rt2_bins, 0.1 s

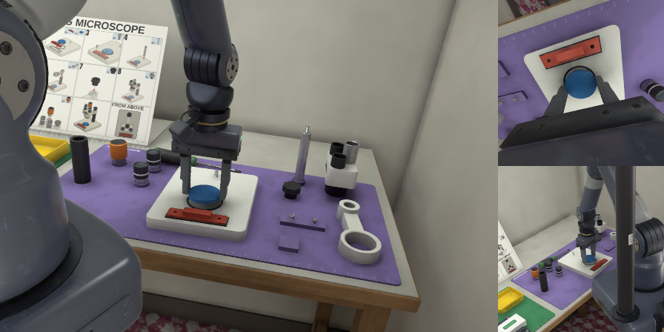R 439 47 828, 0 0 -100, -43 90 0, 56. Base. Camera -58 -331 1177, 78 46 -43, 54 -84 9

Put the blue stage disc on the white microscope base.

0 128 128 127 128 128 128 143 128 128 128
